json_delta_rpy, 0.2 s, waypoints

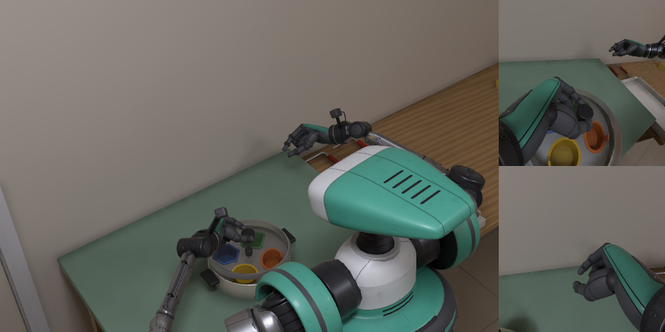R 623 -244 999, 16 83 -53, 98 -19 1, 5, tips 15 32 124, 16 62 126, 6 43 74, -10 40 66, -21 39 60. L 429 53 990, -25 -77 -58, -96 26 7, 17, tips 15 -24 124, 15 -68 125, 7 -45 63, -10 -43 56, -22 -42 51. Base. Camera -604 763 2286, 62 -44 -65, -59 -81 -2

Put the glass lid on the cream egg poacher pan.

{"right": {"position": {"x": -0.3, "y": -0.1, "z": 0.2}, "thumb": {"thumb_x": 0.1, "thumb_y": -0.4, "thumb_z": 0.3}, "index": {"index_x": -0.1, "index_y": -0.1, "index_z": 0.0}, "middle": {"middle_x": 0.0, "middle_y": -0.5, "middle_z": -0.4}, "ring": {"ring_x": 0.0, "ring_y": -0.1, "ring_z": -1.0}, "little": {"little_x": 0.4, "little_y": 0.1, "little_z": 0.1}}, "left": {"position": {"x": 4.5, "y": -1.3, "z": -7.1}, "rotation": {"roll": 0.1, "pitch": 0.0, "yaw": 0.0}, "grip": 0.02, "thumb": {"thumb_x": 3.6, "thumb_y": -22.6, "thumb_z": -6.6}, "index": {"index_x": 4.5, "index_y": 22.6, "index_z": -7.1}, "middle": {"middle_x": 0.0, "middle_y": 1.3, "middle_z": 0.9}, "ring": {"ring_x": -0.1, "ring_y": -0.2, "ring_z": -0.1}, "little": {"little_x": 0.8, "little_y": 1.2, "little_z": 1.3}}, "base": {"forward": -0.3, "left": -0.3, "turn_left": 0.0}}
